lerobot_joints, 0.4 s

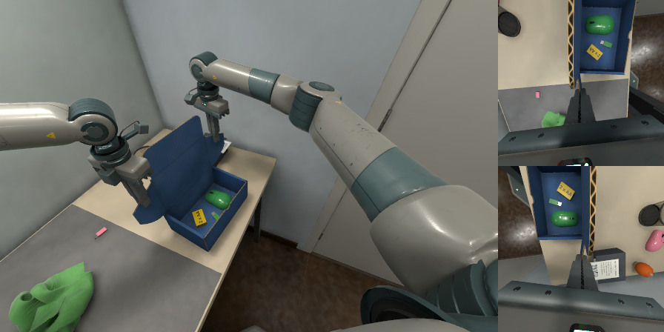R joints 86 15 -80 59 -99 95 -78, 766 -109 230, 1 0 -100, 85 53 0, 2. L joints 104 34 -108 115 -84 76 39, 542 144 231, 0 0 -100, -62 -78 0, 2. Torso joints 887. Base. Camera 135 -26 700, 67 -23 -71, -33 -94 0
{"right_j1.pos": 85.9, "right_j2.pos": 14.8, "right_j3.pos": -79.7, "right_j4.pos": 59.1, "right_j5.pos": -98.6, "right_j6.pos": 95.4, "right_j7.pos": -78.3, "right_grip.pos": 2, "left_j1.pos": 104.3, "left_j2.pos": 34.4, "left_j3.pos": -108.2, "left_j4.pos": 114.6, "left_j5.pos": -83.7, "left_j6.pos": 76.2, "left_j7.pos": 39.3, "left_grip.pos": 2, "t1.pos": 887.4, "forward.pos": 0.0, "left.pos": 0.0, "turn_left.pos": 0.0}

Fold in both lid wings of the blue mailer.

{"right_j1.pos": 85.1, "right_j2.pos": 17.2, "right_j3.pos": -78.9, "right_j4.pos": 64.4, "right_j5.pos": -98.8, "right_j6.pos": 96.3, "right_j7.pos": -55.7, "right_grip.pos": 0, "left_j1.pos": 104.6, "left_j2.pos": 32.6, "left_j3.pos": -108.3, "left_j4.pos": 115.4, "left_j5.pos": -83.5, "left_j6.pos": 75.7, "left_j7.pos": 61.3, "left_grip.pos": 0, "t1.pos": 887.6, "forward.pos": 0.0, "left.pos": -0.3, "turn_left.pos": 0.0}
